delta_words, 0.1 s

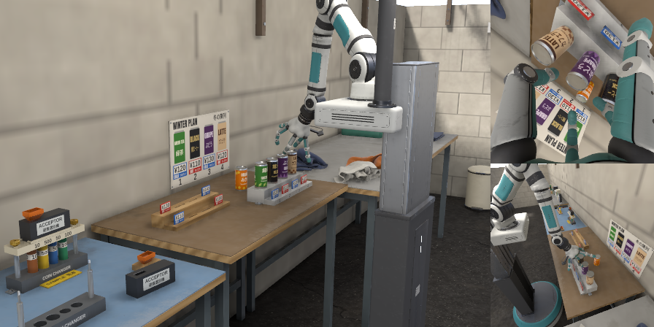R 189 451 2417, -40 81 43, -75 -1 -66, 78, tips 0 -47 147, 109 -35 133, 27 38 147, -28 39 147, -110 -36 132. Base. Camera 656, 0 21 98, 100 0 0

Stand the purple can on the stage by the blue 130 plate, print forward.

R right 17 up 31 near 10 tipaway 0 open 1t500499500i504499496m500501500r500500500l497499498 B500500500
